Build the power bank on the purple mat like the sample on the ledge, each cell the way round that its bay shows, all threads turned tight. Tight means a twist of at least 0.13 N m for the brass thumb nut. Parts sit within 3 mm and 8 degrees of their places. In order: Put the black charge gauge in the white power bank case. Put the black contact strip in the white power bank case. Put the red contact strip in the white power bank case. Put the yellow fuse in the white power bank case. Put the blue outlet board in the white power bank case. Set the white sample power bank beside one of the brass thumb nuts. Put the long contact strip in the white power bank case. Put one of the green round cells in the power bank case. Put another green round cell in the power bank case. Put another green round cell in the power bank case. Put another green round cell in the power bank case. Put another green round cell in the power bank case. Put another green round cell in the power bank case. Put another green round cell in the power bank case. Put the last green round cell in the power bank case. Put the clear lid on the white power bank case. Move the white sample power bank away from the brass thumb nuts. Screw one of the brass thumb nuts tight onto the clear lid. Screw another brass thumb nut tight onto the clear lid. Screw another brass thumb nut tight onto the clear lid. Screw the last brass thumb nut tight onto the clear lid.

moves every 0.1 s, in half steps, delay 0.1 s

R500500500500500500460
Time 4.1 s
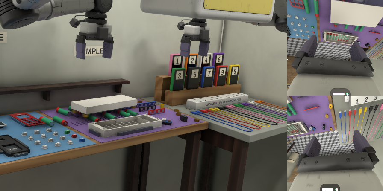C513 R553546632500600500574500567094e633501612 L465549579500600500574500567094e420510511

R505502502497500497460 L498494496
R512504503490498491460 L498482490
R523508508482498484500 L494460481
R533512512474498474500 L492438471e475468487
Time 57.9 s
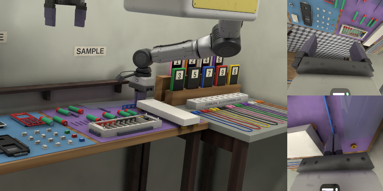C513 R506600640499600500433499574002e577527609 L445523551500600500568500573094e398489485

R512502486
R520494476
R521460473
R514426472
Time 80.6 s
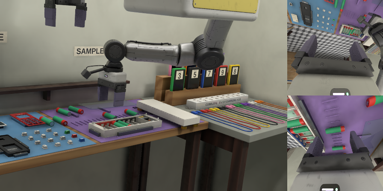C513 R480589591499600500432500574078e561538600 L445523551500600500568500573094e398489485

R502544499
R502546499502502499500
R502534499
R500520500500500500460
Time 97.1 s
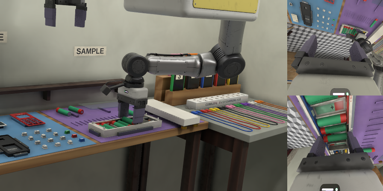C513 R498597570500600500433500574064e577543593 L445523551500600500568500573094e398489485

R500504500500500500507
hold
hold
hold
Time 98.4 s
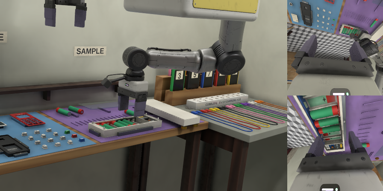C513 R498591578500600500433500574075e578539597 L445523550500600500568500573094e398489485

R501494604
R501498589500498500500
R500500570
R499500553500500500500
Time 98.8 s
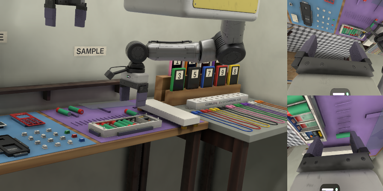C513 R499589600500600500432500574078e580532604 L445523551500600500568500573094e398489485

R501500532
R500500515
R501502506
R499500503
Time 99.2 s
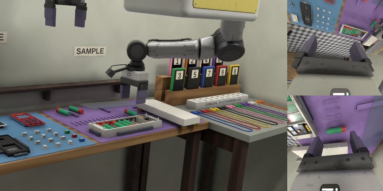C513 R499589608500600500432500574078e579530606 L445523551500600500568500573094e398489485

R501500502
hold
R500500500
hold
R500502500
R500514500
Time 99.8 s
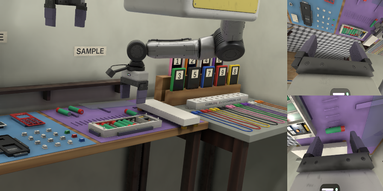C513 R499589608500600500432500574078e579529606 L445523551500600500568500573094e398489485

R500530500
R499542498
R499546498
R500536500
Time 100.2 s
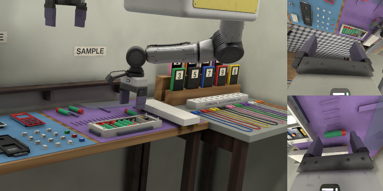C513 R499596608500600500432500574078e578531605 L445523551500600500568500573094e398489485

R500520500500500500460
R501508502500500500460
R501502502500500500460
R500500500
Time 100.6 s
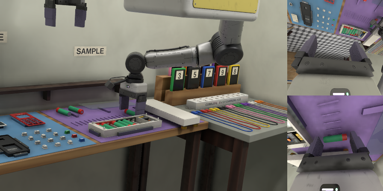C513 R499600608500600499432501574078e577533604 L445523551500600500568500573094e398489485

hold
R500500500500500500460
R500500500500500500490
R500500500500500500490
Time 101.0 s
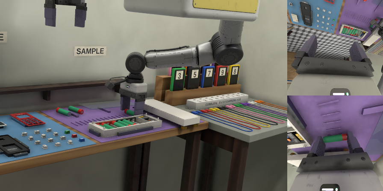C513 R499600608500600499432501574064e578533604 L445523551500600500568500573094e398489485

R500496500500500500490
R499484498
R497468493
R490456463
R481454425
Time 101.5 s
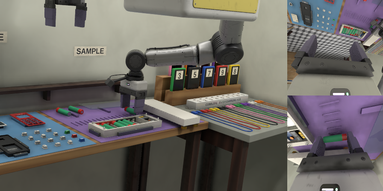C513 R498597607500600500432500574064e578532604 L445523551500600500568500573094e398489485

R472468390500500500500
R468484375
R468496370
R469500372
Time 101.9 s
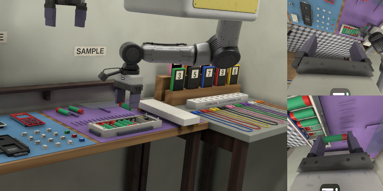C513 R493590587500600500432500574064e574537600 L445523550500600500568500573094e398489485

R472502384
R476506404
R486512443
R494518476
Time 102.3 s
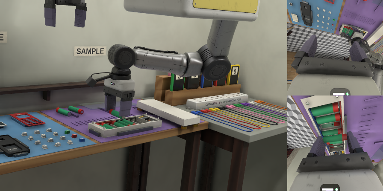C513 R487590562500600500432500574064e564546590 L445523550500600500568500573094e398489485

R500518496500502500500
R499516498
hold
hold
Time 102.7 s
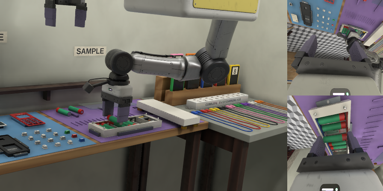C513 R486594559500600500433500574064e563547587 L445523551500600500568500573094e398489485

hold
R501500502
hold
R501504502
R501510502
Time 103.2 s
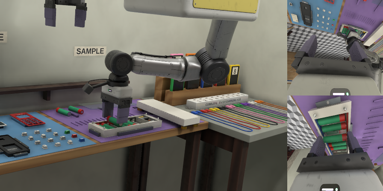C513 R486594559500600500433500574064e563547587 L445523551500600500568500573094e398489485

R501512502
R500510500
R500510500
R500508500
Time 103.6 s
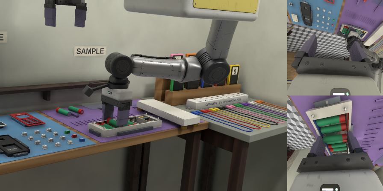C513 R486596559500600500433500574064e563548587 L445523551500600500568500573094e398489485

R500506500500498500510
R500502500500498500507
hold
hold
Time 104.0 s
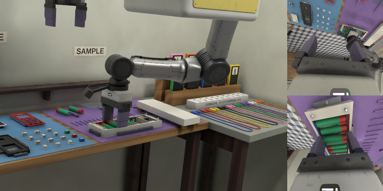C513 R486598559500600500433500574064e563548587 L445523551500600500568500573094e398489485

hold
hold
hold
hold
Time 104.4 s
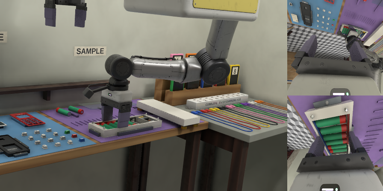C513 R486598559500600500432500574071e563548587 L445523551500600500568500573094e398489485

R498486501
R492472506504494498472
R473466527511470491500
R452470549521446482500
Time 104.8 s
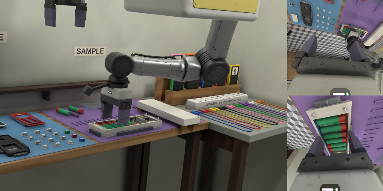C513 R486595559500600501431500573071e562547588 L445523550500600500568500573094e398489485

R434480568531430480500
R424492576537420484500
R420498578539418490500
R418500577541418495500
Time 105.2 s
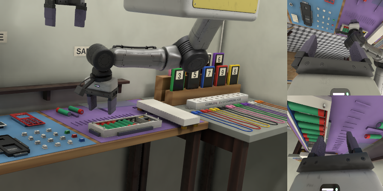C513 R475590570508598520408499539060e543539596 L445523551500600500568500573094e398489485

R417498575542418501500
R416498573540418507500
R422498566536424513500
R431498556531432515500
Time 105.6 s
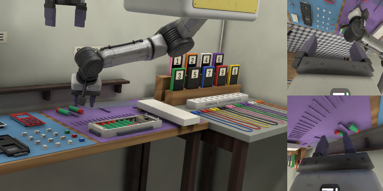C513 R457590587489587549402499478043e532528602 L445523550500600500568500573094e398489485

R442500542524444516500
R453500533517456514500
R469500520509470511500
R483500512505482507500
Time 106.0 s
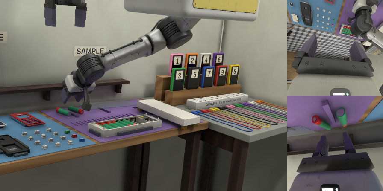C513 R442590600454571553425501434043e530523606 L445523551500600500568500573094e398489485

R493500505502490504500
R496500502
hold
hold
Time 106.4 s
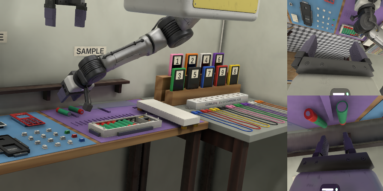C513 R439590601447568550432500427043e531522607 L445523550500600500568500573094e398489485

hold
R491512510
R482524519
R476528521
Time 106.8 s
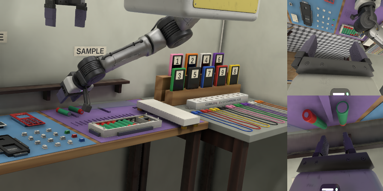C513 R438592603447568550431500427043e530522607 L445523551500600500568500573094e398489485

R477528518500498500500
R486520513
R494510507
R502504499
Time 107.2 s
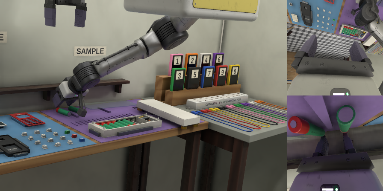C513 R434596606446568549432500427043e527524603 L445523551500600500568500573094e398489485

R508502494
R516502487
R523502482
R524502481
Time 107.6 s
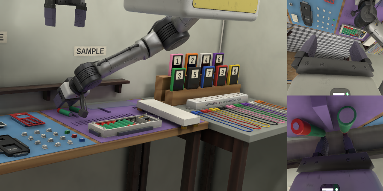C513 R436597605446568550432500427043e528524603 L445523551500600500568500573094e398489485

R521502482
R516502487
R511502491
R505498496500500500500
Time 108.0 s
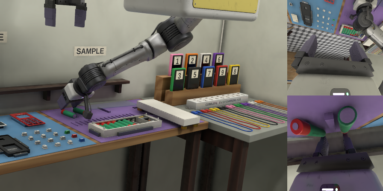C513 R440597602446568550432500427043e531525604 L445523551500600500568500573094e398489485

R501496497
R500490500
R500484500500500500535
R507480495
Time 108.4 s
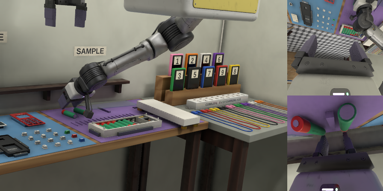C513 R440595601446568550432500427043e531525605 L445523550500600500568500573094e398489485

R514478487499504498500
R527478486490524491500
R532478488480546485500e488496498
R530488494472564480500
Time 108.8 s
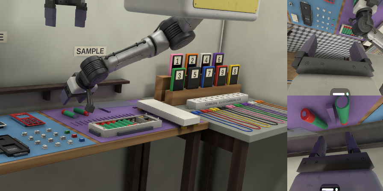C513 R443591599452571551427500432056e533524607 L445523551500600500568500573094e398489485

R526496500463576481500
R524500500459580485500
R523500499457580490500
R521500498455580496500
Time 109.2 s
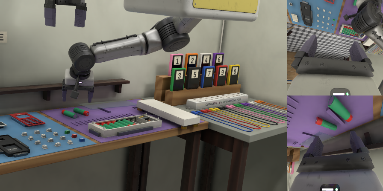C513 R449589599488588546402499478078e529525603 L445523550500600500568500573094e398489485

R518498497456578504500
R514498498462570508500
R513500499470560511500
R506500499476548510500
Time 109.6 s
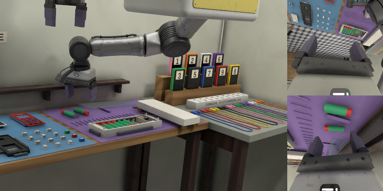C513 R453589598506599516406500535078e531529600 L445523551500600500568500573094e398489485

R504500498482536510500
R502500499490522507500
R502500499495512504500
hold
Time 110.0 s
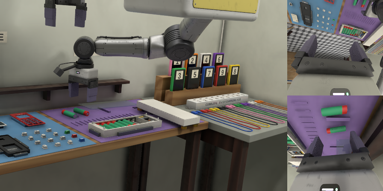C513 R454589598501600501421500561078e535532600 L445523551500600500568500573094e398489485

R500500500499502503500
hold
hold
hold
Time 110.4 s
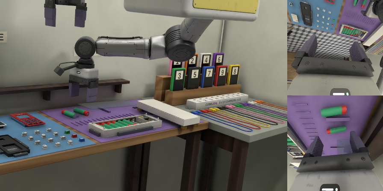C513 R454589598499600500422500562078e536533600 L445523551500600500568500573094e398489485

R499516503
R497532503
R499544503499498498500
R499546503
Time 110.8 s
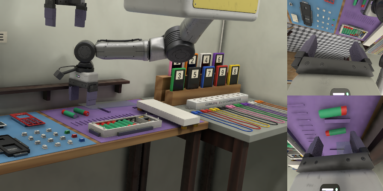C513 R454594598500600500422500562078e535533599 L445523551500600500568500573094e398489485

R499536503
R499520503500500500460
R498508501500500500460
R500502500500500500460
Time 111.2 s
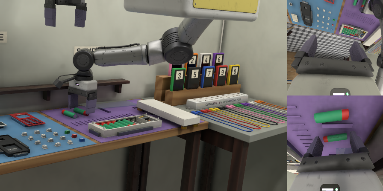C513 R454600599500600499421501562076e533535596 L445523551500600500568500573094e398489485

R500500500502500499460
R500500500502500499460
R500500500500500500490
R500498500500500500490
R500486500500500500490
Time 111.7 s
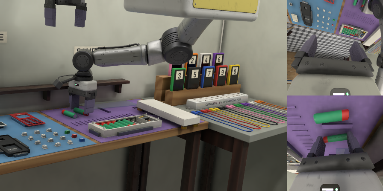C513 R454600599501600500421500562064e533535596 L445523551500600500568500573094e398489485

R506472498
R528460488501504502500
R554454474500506500500
R583466460499508498500e582504523
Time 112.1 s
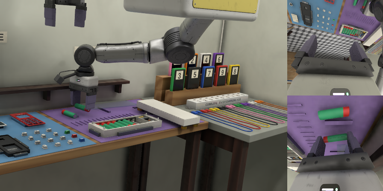C513 R456595597500600500422500562064e537534598 L445523551500600500568500573094e398489485

R600480450497510499500
R611494443498510501500
R612500443500510500500
R609502444499512498500
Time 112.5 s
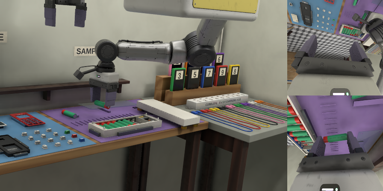C513 R476589587499600500426499567064e557536601 L445523551500600500568500573094e398489485

R602502449499512498500
R588504457499508498500
R568508466499506498500
R537514480
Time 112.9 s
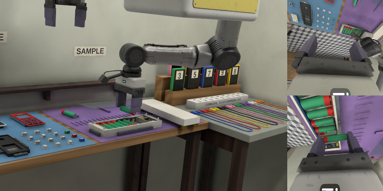C513 R498590576500600500432500573064e576537600 L445523550500600500568500573094e398489485

R512518493
R500518500
R498514501
R500508500
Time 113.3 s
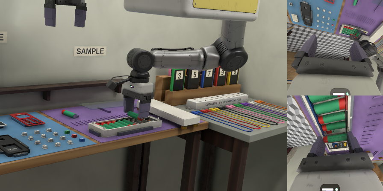C513 R503593574501600500433500574064e580537599 L445523550500600500568500573094e398489485

hold
hold
hold
R500504500
R500508500501502502500
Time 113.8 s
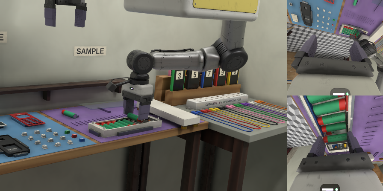C513 R503594574501600500433500574064e580537598 L445523551500600500568500573094e398489485

R500510500
R500512500
R500510500
R500508500
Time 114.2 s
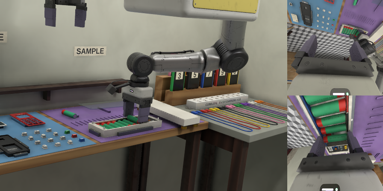C513 R503597574500600500433500574064e580538598 L445523551500600500568500573094e398489485

R500506500498500501510
R500502500498500501507
R500500500500500500500
hold
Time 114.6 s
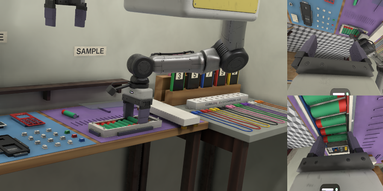C513 R503598574500600500433500574064e580538597 L445523551500600500568500573094e398489485

hold
hold
hold
hold
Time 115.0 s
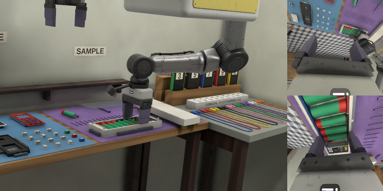C513 R503598574500600500433500574071e580538597 L445523551500600500568500573094e398489485

R498486501
R490470502500498500507
R455462513500496500500
R417464520500494500500
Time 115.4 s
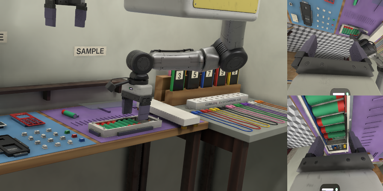C513 R502594574500600500433500574071e579537598 L445523550500600500568500573094e398489485

R386474528500494500500
R374488531500492500500
R372496531500492500500
R374498531500492500500
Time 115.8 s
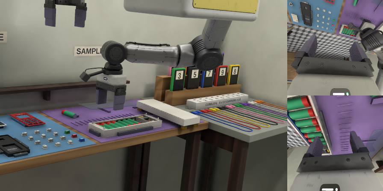C513 R477589580500600500429500570078e559538599 L445523550500600500568500573094e398489485

R384500528500492500500
R399500524501494502500
R419500520501496502500
R439500515500496500500
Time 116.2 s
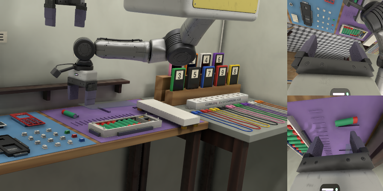C513 R453589586500600499425500567078e536536596 L445523551500600500568500573094e398489485

R461502510
R480502504503498501500
R493500503
R496500502
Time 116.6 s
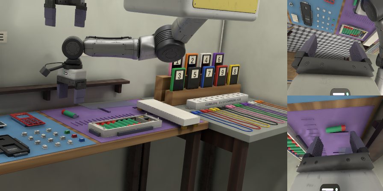C513 R445589588500600500424500565078e526533594 L445523551500600500568500573094e398489485

hold
hold
hold
R500516500
R500532500500502500500
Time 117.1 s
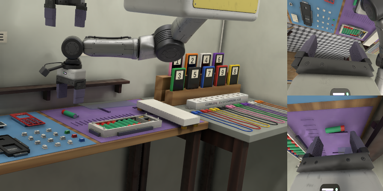C513 R445589588500600500424500565078e526533594 L445523551500600500568500573094e398489485

R501544497
R501546497498502501500
R499534498
R498520501500500500460
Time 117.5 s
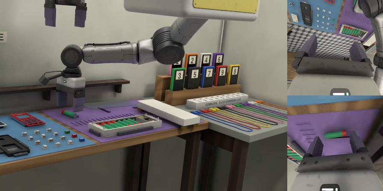C513 R445596588500600500425500566078e525535591 L445523550500600500568500573094e398489485

R500508500502500499460
R500502500500500500460
hold
hold
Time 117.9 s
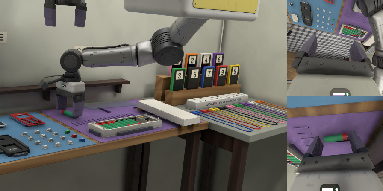C513 R445600588500600500425500566078e525535590 L445523551500600500568500573094e398489485

R500500500500500500460
R500500500500500500490
R500500500500500500490
R500498500500500500490
R500484500500502500500
